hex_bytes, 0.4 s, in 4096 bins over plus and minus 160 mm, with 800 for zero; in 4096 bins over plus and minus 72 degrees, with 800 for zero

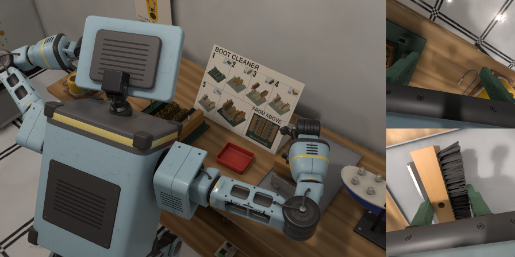R 332 1108 850, 1 100 2, 64 -2 77, 53. L -409 1009 1169, -1 100 -1, -91 0 43, 110. Base. Camera 1955, -2 72 69, 100 3 0

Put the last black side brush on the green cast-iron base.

BD77AA5728028039529A5800800800800800800000800800800
